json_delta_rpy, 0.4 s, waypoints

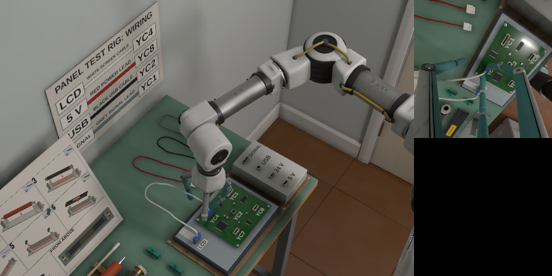R 543 -48 68, 6 -6 -100, -99 16 -7, 46, tips 0 -51 199, 16 9 200, -16 8 200. Base. Camera 142 731 1437, 29 -56 -78, -89 -46 0

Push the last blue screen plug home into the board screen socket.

{"arm": {"position": {"x": 0.5, "y": -0.2, "z": -0.3}, "grip": 0.15, "thumb": {"thumb_x": 0.0, "thumb_y": -0.6, "thumb_z": 0.3}, "index": {"index_x": -18.5, "index_y": -7.8, "index_z": -4.6}, "middle": {"middle_x": 18.0, "middle_y": -5.9, "middle_z": -3.7}}}
